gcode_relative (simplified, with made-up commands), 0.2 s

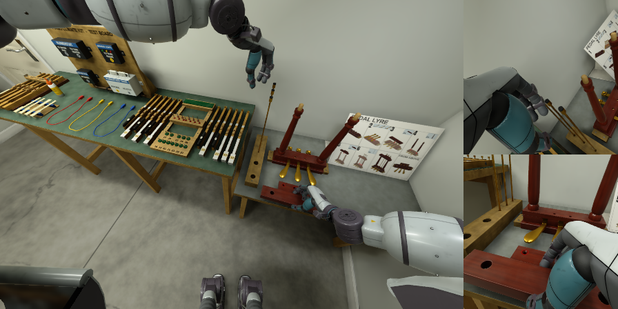R 437 -297 60, 18 44 -88, 96 -26 6, 33, tips 21 20 153, 22 92 154, 9 55 80. L 711 -72 496, 4 -6 -100, -72 70 -7, 30, tips 22 -33 154, 33 -83 155, 9 -83 155. Base. Camera 156 3 789, 59 2 -81, 3 -100 0

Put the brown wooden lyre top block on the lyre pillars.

T1 G91 G1 X-0.3 Y-0.3 Z5.0 A0.0 B0.0 C0.0 S18.1
T1 M100 (middle) 0.0 0.8 -1.7
T2 G91 G1 X0.0 Y0.0 Z0.0 A0.0 B0.0 C0.0 S29.6
